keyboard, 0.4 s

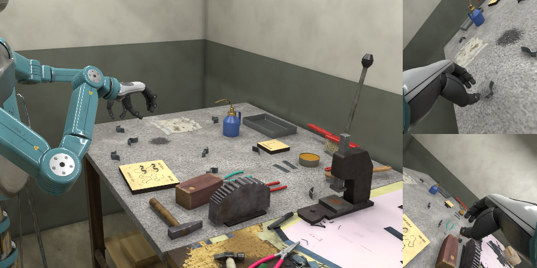R -167 411 1283, 36 88 30, 71 -47 52, 24, tips 15 27 125, 24 67 125, 7 66 125. L -381 644 1934, 0 100 0, -90 0 -44, 24, tips 15 -27 124, 24 -66 126, 6 -66 125. Base. Camera 717, 1 35 94, 100 -2 0

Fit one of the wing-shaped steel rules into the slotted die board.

R> x1 L> f25 s12
